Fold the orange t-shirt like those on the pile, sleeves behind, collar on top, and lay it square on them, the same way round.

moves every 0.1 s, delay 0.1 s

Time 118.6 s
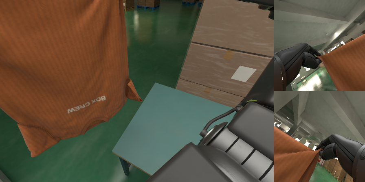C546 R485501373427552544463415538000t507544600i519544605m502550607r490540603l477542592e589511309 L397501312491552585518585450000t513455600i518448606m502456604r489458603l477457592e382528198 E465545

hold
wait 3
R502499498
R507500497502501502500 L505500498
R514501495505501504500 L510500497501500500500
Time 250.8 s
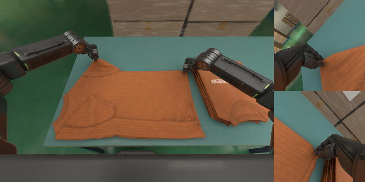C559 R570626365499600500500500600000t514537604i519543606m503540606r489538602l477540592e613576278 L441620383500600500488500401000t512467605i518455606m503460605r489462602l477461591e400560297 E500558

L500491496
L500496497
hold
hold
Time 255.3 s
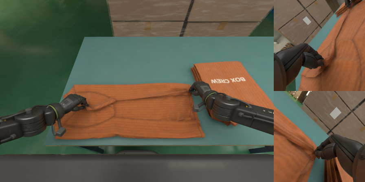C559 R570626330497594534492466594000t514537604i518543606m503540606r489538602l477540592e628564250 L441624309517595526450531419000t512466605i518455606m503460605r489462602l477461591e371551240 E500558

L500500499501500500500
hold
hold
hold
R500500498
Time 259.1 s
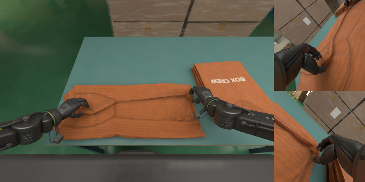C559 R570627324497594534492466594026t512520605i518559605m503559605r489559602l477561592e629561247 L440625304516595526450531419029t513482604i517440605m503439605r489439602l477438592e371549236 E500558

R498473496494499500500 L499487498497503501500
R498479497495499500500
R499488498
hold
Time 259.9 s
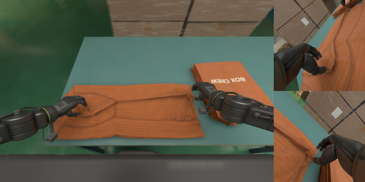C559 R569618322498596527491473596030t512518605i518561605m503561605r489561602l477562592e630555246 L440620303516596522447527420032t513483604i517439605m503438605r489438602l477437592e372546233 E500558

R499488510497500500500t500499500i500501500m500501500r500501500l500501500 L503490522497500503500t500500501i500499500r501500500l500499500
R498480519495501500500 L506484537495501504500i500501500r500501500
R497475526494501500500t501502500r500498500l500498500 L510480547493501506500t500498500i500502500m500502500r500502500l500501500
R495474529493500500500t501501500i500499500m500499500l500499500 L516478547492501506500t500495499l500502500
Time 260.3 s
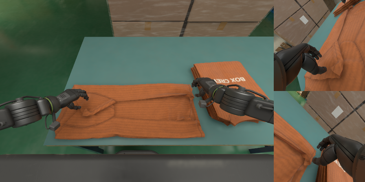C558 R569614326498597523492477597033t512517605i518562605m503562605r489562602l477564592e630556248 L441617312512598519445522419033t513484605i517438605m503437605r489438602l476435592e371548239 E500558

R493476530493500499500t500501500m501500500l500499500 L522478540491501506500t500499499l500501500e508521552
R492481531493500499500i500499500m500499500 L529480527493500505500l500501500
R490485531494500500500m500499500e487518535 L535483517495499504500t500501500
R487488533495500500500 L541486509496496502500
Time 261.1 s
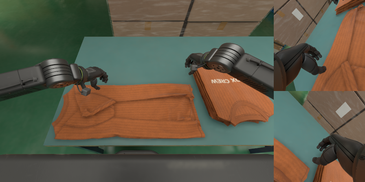C559 R562603349499600508491492599030t512518605i518561605m503561605r489561602l477563592e621568269 L464605327503600505448505415030t513482604i517439605m503439605r489439602l476437592e380560272 E500558

R478494534497500500500e474504539 L558491498498494501500e546506558
R478495531497500500500e475496537 L559493496498494501500e551493558
R478496529497500499500e476490535 L558494495499495501500e554481555
R479498525497500499500e478489530 L555496493499495501500e556475549
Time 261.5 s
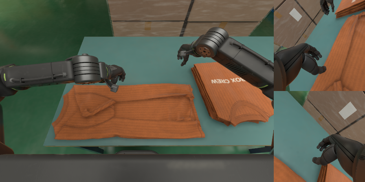C559 R554602360499600503491497600030t512518605i518561605m503561605r489561602l477563592e612570283 L484603326501600502454502411030t513482604i517439605m503439605r489439602l476437592e395563292 E500558

R479498522498500500500i500499500e479488527 L552497492499494501500t500501500e557473542
R479500518e481488523 L550499490499494501500t500496500i500502500m500501500e559474535
R477501516t500501500l500499500e481489521 L550500487500493500500t500500501i500501500r500501500l501501500e561471529
R476504513m500499500e480494519 L550502484500493500500t500497500i500502500e565467524
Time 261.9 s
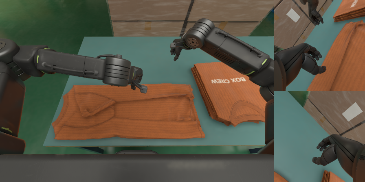C559 R547602368500600499491501600030t512518605i518560605m503561605r489561602l477563592e605566292 L502602324500600500461500408028t513480604i517440605m503440605r489439602l476437592e415554307 E500558

R474505511i500499500m500499500r500499500 L549503481500493499500t500501500i500499500e569464517
R472507508 L548505478500493500500i500500501e571466511
R471508506 L546506477500493500500i500499500e571471504
R475507504 L540506479500494500500e560478500
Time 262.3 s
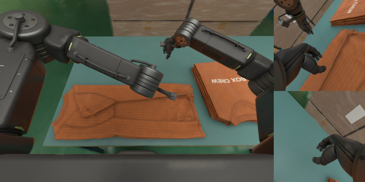C559 R538603372500600500491500600028t512519605i518559605m503560605r489560602l477562592e598565298 L520604317499600500469500405028t513481604i517440606m503440605r489440602l477438592e438542314 E500558

R480507501i500501500 L530505483500495499500e545485497
R488504500 L517503489
Li500501500
L501500498
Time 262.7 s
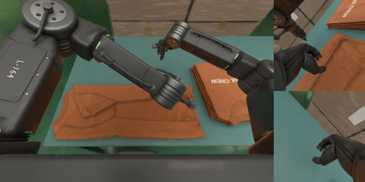C559 R531606373500600500491500600029t512519605i518560605m503560605r489560602l477562592e592567302 L530606312500600500474500403028t513481604i517440605m503440605r489440602l477438592e456536314 E500558

hold
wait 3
R498499499
L498499498
hold
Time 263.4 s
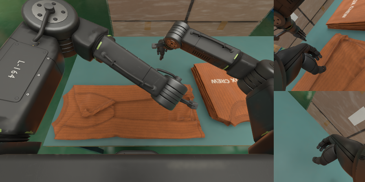C559 R531606373499600500491500600029t512519605i518560605m503560605r489560602l477562592e592567302 L530606312500600500474500403028t513481604i517441605m503440605r489440602l477438592e457536314 E500558

hold
hold
hold
B495494500
B487484500
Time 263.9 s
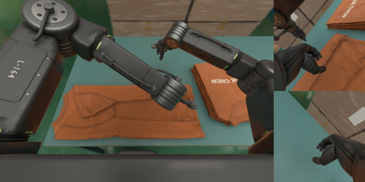C559 R531606373499600500491500600029t512519605i518560605m503560605r489560602l477562592e592567302 L530606312500600500474500403028t513481604i517441605m503440605r489440602l477438592e456536314 E500558

B478472500
R504497495500500500500 B470463500
L504499497 B464456500
B461452500
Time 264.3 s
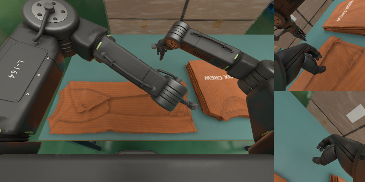C559 R532606373500600500491500600029t512519605i518560605m503560605r489560602l477562592e594567301 L530606311500600500474500403028t513481604i517441605m503440605r489440602l477438592e458536313 E500558

B461451500
R499500501 B463454500
B468459500
B474467500
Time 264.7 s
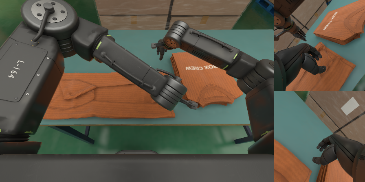C559 R531606373500600500491500600029t512519605i518560605m503560605r489560602l477562592e592567302 L530606312500600500474500403028t513481604i517441605m503440605r489440602l477438592e456536314 E500558

B482477500
B491489500
hold
hold
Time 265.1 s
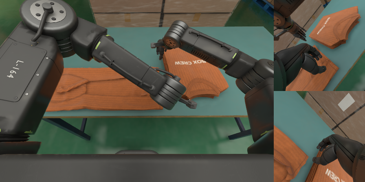C558 R530606374500600500491500600029t512519605i518560605m503560605r489560602l477562592e590567303 L529606313500600500474500403028t513481604i517441605m503440605r489440602l477438592e454536315 E500558

hold
hold
hold
hold
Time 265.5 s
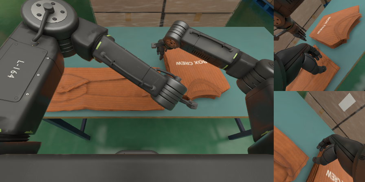C559 R531606373500600499491501600029t512519605i518560605m503560605r489560602l477562592e592567302 L530606312500600500474500403028t513481604i517441605m503440605r489440602l477438592e457536314 E500558

hold
hold
hold
hold
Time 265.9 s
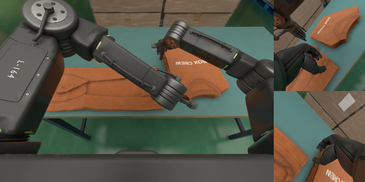C559 R531606373500600499491501600029t512519605i518560605m503560605r489560602l477562592e592567302 L530606312500600500474500403028t513481604i517441605m503440605r489440602l477438592e456536314 E500558

R499502499 L499502498500499500500
R498506500r500501500 L499506498t500501500i500499500m500499500
R497511502500501500500 L498511498500498500500e504504500
R497514503t500499500m500501500l500501500 L498515498500497500500r500499500l500499500e506506500
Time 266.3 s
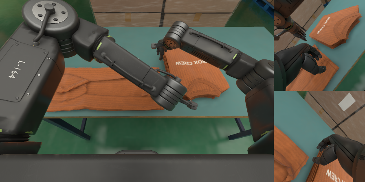C559 R531607374500600500491500600029t512519605i518560605m503560605r489560602l477562592e592567302 L530607312500600500475500403028t512481604i517441605m503440605r489440602l477438592e457537314 E500558

R497516502 L498517498500496500500e507507500
R497517502501501500500i500501500 L499518497500496500500i500499500e508509500
R497518501501502500500 L499518497500496500500e508509500
R498518501t500499500m500501500r500501500 L499518497500496500500t500501500m500499500e507509500
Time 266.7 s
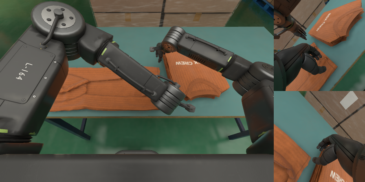C559 R530612375500600499492501600030t512518605i518560605m503561605r489561602l477563592e590570302 L529612311500600500479500402030t512482604i517440605m503439605r489439602l477437592e459539314 E500558

R498518500 L498518498500496500500e506511500
R499518500500501500500l500501500 L498518499500496500500r500499500e505512500
R499517500 L499517499e505510500
R499517500500501500500 L499517499501498500500
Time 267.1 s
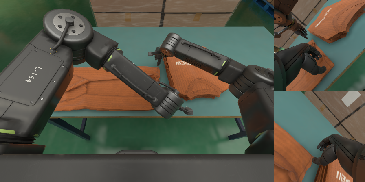C559 R530619375500600500494500600032t512517605i518561605m503562605r489562602l477563592e589572302 L529619311500600500483500401031t512482604i518439605m503439605r489438602l477437592e462542314 E500558

R499517499 L499518499
R499518499 L499518499
R499518499 L499518499e499519500
R499518499 L499517499
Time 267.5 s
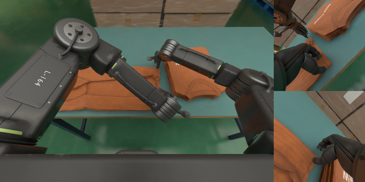C559 R530626376500600500495500600032t512517605i518561605m503562605r489562602l477564592e587576301 L529626311499600500485500401031t512483604i518439605m503439605r489438602l477437592e464547314 E500558

R499514499 L499515499
R499511499 L499511499
L499506499
hold
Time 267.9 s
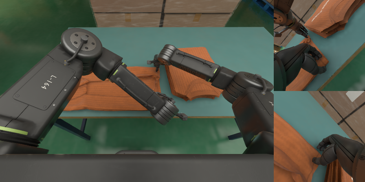C559 R530631376500600500495500600032t512517605i518561605m503562605r489562602l477564592e586578301 L529631311499600500485500401031t512483604i517439605m503439605r489438602l477437592e464553313 E500558

Li500499500
R499502499
hold
Rt500502500i500498500m500498500r500498500l500498500 Lt500498500i500502500m500502500r500502500l500501500
Rt501505499i500497499r500494500l500494500 Lt501494499m500501500r500506500l500505500
R499502498t500502500i500498500m500498500r500497500l500499500 L500501500499499500500t500498500i500501500m500502500r500502500l500500499
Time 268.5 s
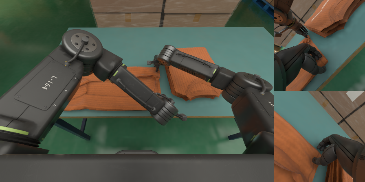C559 R530632376500600500495500600031t512517604i518561605m503561605r489562602l477564592e586578301 L529632311500600501485501401031t512482604i517439605m503439605r489438602l477437592e464553314 E500558

Rt501505500i500498500r500495500l500495500 L500501501t500499500m500500501r500504500l500504500
R500502497t502514497i500493499m500497499 Lt501490498i500505499m500503499r500503500l500503500e495506501
Rt501503500i500496500m500495500 L499501501t500499500i500501500m500501500r500502500l500502500
R500503498501501499500t501505499i500497499m500498499r500497500l500497500 L499501501t500498501i500503501m500504501r500504500l500504500
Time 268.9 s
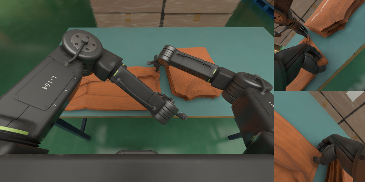C559 R530632376500600500495500600023t513523604i518557605m503559605r489556603l477558592e586578301 L529632312500600500486500401024t513478604i517441605m503441605r489443602l477441592e464553314 E500558

R500502498t502516495i499491498m500495499r500497500l500496500 L499501501t499500501m500503501
R499502497t503529487i499484494m500491497r500497500 L499501501i500503501m500504501r500505500l500505500
Rt503528486i499484494 L499502501t500496500i500505500m500505500
R499501498t503521488i500486494m500492497r500496500l500497500 L499502501499500499500t500496500i500505500m500505500r500504500l500504500
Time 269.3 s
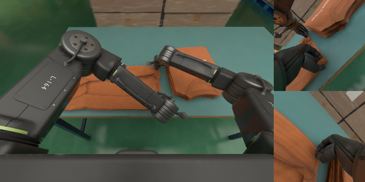C559 R530632375500600500496500600000t514537600i517549603m503552604r489552603l477554592e587579301 L529631312500600500486500401018t513475604i517445605m504444605r489447602l477446592e463554314 E500558

R499500497i500485494l500497500 L499502501t500496500i500505500m500505500
Rt503521488i500484494m501493498r500496500l500496500 Lt500495500i500505500m500505500r500505500l500505500
R499500497i500483493m501493498 L499502501t500495500i500505500m500505500r500505500l500506500e497505500
Rt503521488i500481493m501493498r500497500l500497500 Lt500495500i500505500m500505500r500505500l500506500e497505500
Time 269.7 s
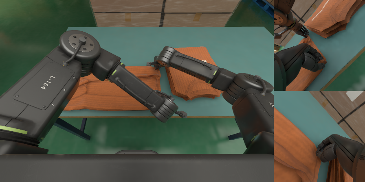C559 R529632374500600500496500600000t514539600i516550604m503549603r489548603l477550592e587579300 L529631313501600500486500401008t513472605i517451605m504450605r489452602l477450592e462554314 E500558

R500501498t502522487m500492497 Lt500494500i500505500m500505500r500505500l500506500
Rr500498500l500497500 Lt500493499i500506499m500505500r500505500l500506500
Rt502521487m500492497r500497500 Lt500491499i501506499m500505500r500505500
Rl500497500 Lt500495499i500502500m500506500
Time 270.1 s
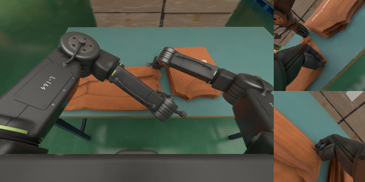C559 R529632374500600501496499600000t514544598i524545604m503547603r489546603l477547592e587579300 L529631313501600500486500401002t512470606i517456606m503455606r489458602l476458592e462555314 E500558

Rm501491497 Lt501485495i499506498m500504498
Ri492486494 Lt503470487i498515493m501508495
Lt505457477i498521489m501511493
Rt503519488i493485493r500499500 Lt506456475i498522489
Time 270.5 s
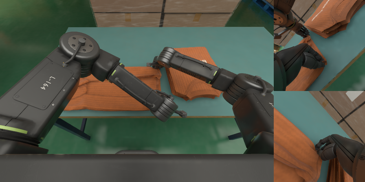C559 R529632374500600501496499600000t514545598i524544604m502547604r489543603l477544592e587579300 L529631313501600499486500401000t512470606i517458605m504457605r489461602l476460592e462555314 E500558

Ri494484492m502490496l500499500 Lm500511494
Ri496483492r500498500 Li497523488
Ri497481490l500499500
Rt505519487l500499500
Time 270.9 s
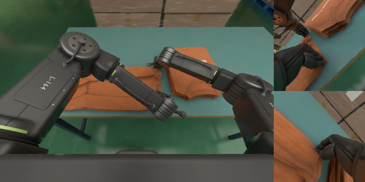C559 R530632374500600501496499600000t512546598i519546605m503549605r489542603l477543592e587579300 L529631313501600499486499401000t513468606i518457606m505458605r489461602l476460592e461555314 E500558

Rm501487494
hold
Rm500487494
hold
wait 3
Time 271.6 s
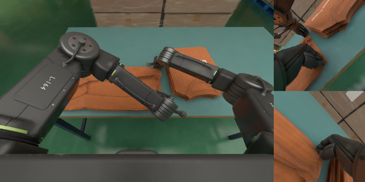C559 R529632374500600501496499600000t512546598i519545605m502549606r489541603l477543592e587579301 L529631313501600499486499401000t513468606i518457606m505458605r489461602l476460592e462555314 E500558

R500498500 L499498500
R500492500500499500500 L499493500
R499485500 L498486501500501500500
R498477500 L497480500501502500500e495482502
R497474499500499500500 L495476499501502501500e495478502
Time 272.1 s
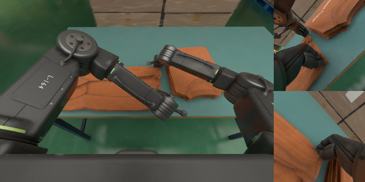C559 R529629374500600501495499600000t512546598i519545605m502549606r489541603l477543592e587578300 L529629313501600499485499401000t513468606i518457606m505458606r489461602l476460592e461554314 E500558

R496473499e500493503 L495475499501502501500e495477501
R496474499499498500500e501487505 L495475499500502501500e493479501
R495474500e500486506 L495474499500503500500e491480501
R495474500500498500500e500485506 L495474499e490479500
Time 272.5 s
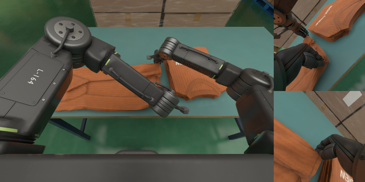C559 R528620374500600500493500600000t512546598i519545605m502549606r489541603l477543592e588575301 L527620313500600500483500401000t513468606i518457606m505458606r489461602l476460592e459546314 E500558

R494475499 L494475499500503500500e491476499
R494478499 L495479498e495474498
R495484499 L496484498e496477498
R496490499 L497490499500501500500e498486498
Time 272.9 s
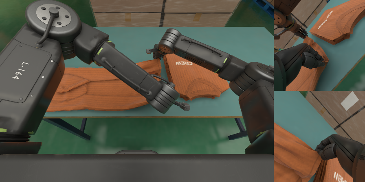C559 R527612374500600500492500600000t512546598i519545605m502549606r489541603l477543592e589570303 L526612313500600500480500402000t513468606i518457606m505458606r489461602l476460592e456538314 E500558

Le498493499
hold
hold
hold
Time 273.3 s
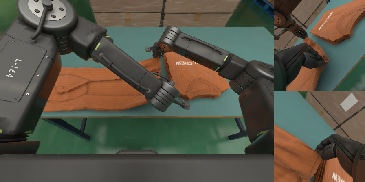C559 R526610374500600500492500600000t512546598i519545605m502549606r489541603l477543592e588569303 L525610313500600500479500402000t513468606i518457606m505458606r489461602l476460592e456534314 E500558

hold
R500499499
R498496499500499500500 L497497499e499495499
R494491499500499499500 L494491499498501499500e494483497
R488482499500499497500e491483509 L488483498496502498500e484474495
R482474499500498496500e487470514 L483475498495504497500
R478468500501498495500e484461516 L479469498494505496500
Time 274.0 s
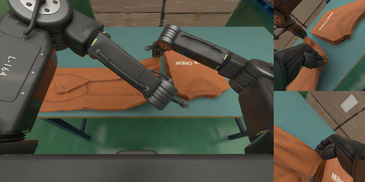C559 R524608374501600500491500600000t512546598i519545605m502549606r489541603l477543592e587567304 L524608313501600498478498402000t513468606i518457606m505458606r489461602l476460592e454529313 E500558

R477466500501498494500e480457516 L477466498493506496500
R477465500501498494500e480455513 L477466498492505496500
R477465500500498494500 L477467498493505496500
R480468500500498495500 L480469498494505496500
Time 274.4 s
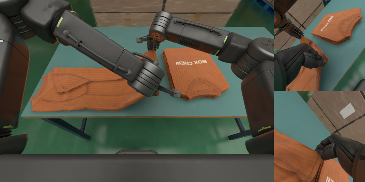C559 R518597374508600501488500599000t512546598i519545605m502549606r489541603l477543592e582553309 L517597312505599490472492404000t513468606i518457606m505458606r489461602l476460592e440522310 E500558

R483474499500498496500e480463505 L483475498495504497500
R489482499e485466503 L489483498496503498500
R495489499 L494491499
R499495499500500499500
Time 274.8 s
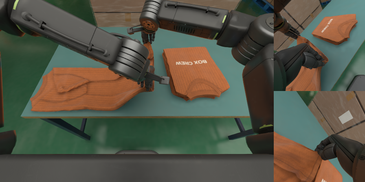C559 R512588374513599501486500599000t512546598i519545605m502549606r489541603l477543592e575541312 L511588312509598483467487407000t513468606i518457606m505458606r489461602l476460592e428518306 E500558

hold
hold
hold
hold
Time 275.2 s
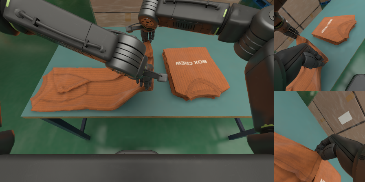C559 R511587374514599501486501599000t512546598i519545605m502549606r489541603l477543592e574539312 L510587312509598483466486407000t513468606i518457606m505458606r489461602l476460592e427518306 E500558

hold
L501500498
hold
hold
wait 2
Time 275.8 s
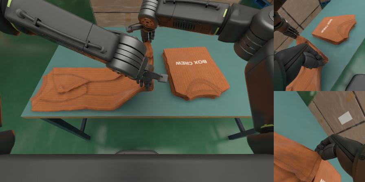C559 R511587374514599501486501599000t512546598i519545605m502549606r489541603l477543592e574539312 L511587312509598483466486407000t513468606i518456606m505458606r489461602l476460592e427518306 E500558

hold
B500501500
hold
B500502500
B500503500
B500504500
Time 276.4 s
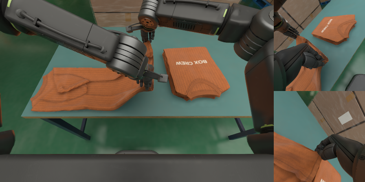C559 R511587374514599501486501599000t512546598i519545605m502549606r489541603l477543592e574539312 L511587312509598483466486407000t513468606i518456606m505458606r489461602l476460592e427518306 E500558

B500504500
B500505500
B500506500
B500506500
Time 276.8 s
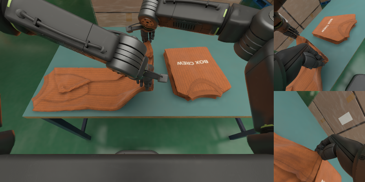C559 R511587374514599501486501599000t512546598i519545605m502549606r489541603l477543592e574539312 L511587312509598483466486407000t513468606i518456606m505458606r489461602l476460592e427518306 E500558

B500506500
B500507500
B500508500
B500508500
